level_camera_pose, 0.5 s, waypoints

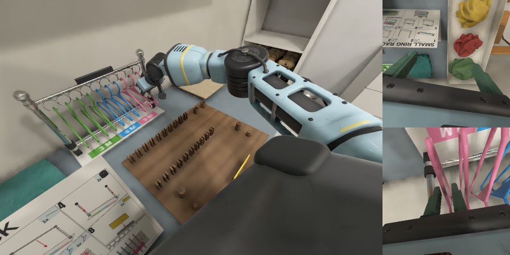R -218 394 603, -49 77 40, -63 0 -77, 22. L -467 77 -198, 0 100 0, -80 0 -61, 110. Base. Head -37 47. Camera 538, 0 73 68, 100 0 0
R446599401451577540437500423022 L383519201500600500420500439110 B500500500 E500500

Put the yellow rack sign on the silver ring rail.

R459584390450579535443500418022 L383519200
